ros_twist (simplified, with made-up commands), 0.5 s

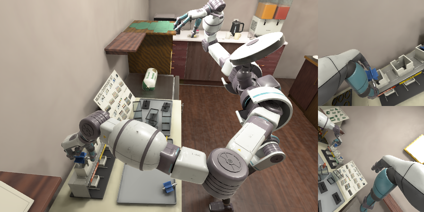R 462 -306 567, 48 -1 -88, 78 46 42, 119, tips 21 -14 152, 30 130 154, 6 130 155. L 905 459 223, 1 -1 -100, -100 0 -1, 48, tips 22 -11 153, 21 -104 154, 9 -56 78. Base. Camera 535 927 867, 6 -80 -59, -100 -8 1

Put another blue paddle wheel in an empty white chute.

right_twist: {linear: {x: 0.000, y: 0.000, z: 0.000}, angular: {x: 0.00, y: 0.00, z: 0.00}}
right_gripper: {position: 0.119}
right_thumb: {thumb_x: 0.000, thumb_y: 0.000, thumb_z: 0.000}
right_index: {index_x: 0.000, index_y: 0.000, index_z: 0.000}
right_middle: {middle_x: 0.000, middle_y: 0.000, middle_z: 0.000}
left_twist: {linear: {x: 0.002, y: 0.000, z: -0.073}, angular: {x: 0.01, y: 0.02, z: 0.00}}
left_gripper: {position: 0.033}
left_thumb: {thumb_x: 0.000, thumb_y: 0.000, thumb_z: 0.000}
left_index: {index_x: 0.000, index_y: 0.000, index_z: 0.000}
left_middle: {middle_x: 0.000, middle_y: 0.000, middle_z: 0.000}
cmd_vel: {linear: {x: 0.000, y: 0.000}, angular: {z: 0.000}}
